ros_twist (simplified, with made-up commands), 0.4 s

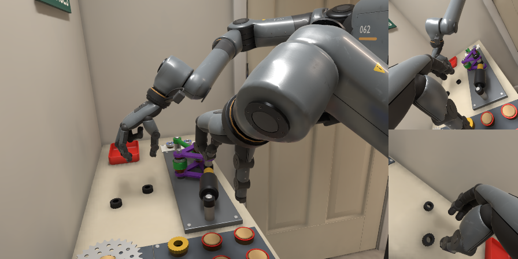R 675 -116 112, 0 0 -100, 100 9 0, 44, tips 16 15 124, 26 76 125, 6 75 125, -13 40 62. L 517 165 190, 9 -33 -94, -25 91 -34, 96, tips 17 13 122, 29 -106 123, 6 -107 125, -13 -40 67. Base. Camera 602 582 395, -10 -95 -31, -99 12 -5

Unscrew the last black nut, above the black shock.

right_twist: {linear: {x: -0.271, y: 0.008, z: 0.036}, angular: {x: 0.00, y: 0.01, z: 0.29}}
right_gripper: {position: 0.043}
right_thumb: {thumb_x: 0.000, thumb_y: 0.002, thumb_z: -0.001}
right_index: {index_x: 0.000, index_y: 0.000, index_z: 0.000}
right_middle: {middle_x: 0.000, middle_y: 0.000, middle_z: 0.000}
right_ring: {ring_x: 0.000, ring_y: 0.001, ring_z: 0.004}
left_twist: {linear: {x: 0.000, y: 0.000, z: 0.000}, angular: {x: 0.00, y: 0.00, z: 0.00}}
left_gripper: {position: 0.096}
left_thumb: {thumb_x: 0.000, thumb_y: 0.000, thumb_z: 0.000}
left_index: {index_x: 0.000, index_y: 0.000, index_z: 0.000}
left_middle: {middle_x: 0.000, middle_y: 0.000, middle_z: 0.000}
left_ring: {ring_x: 0.000, ring_y: 0.000, ring_z: 0.000}
cmd_vel: {linear: {x: 0.000, y: 0.000}, angular: {z: 0.000}}
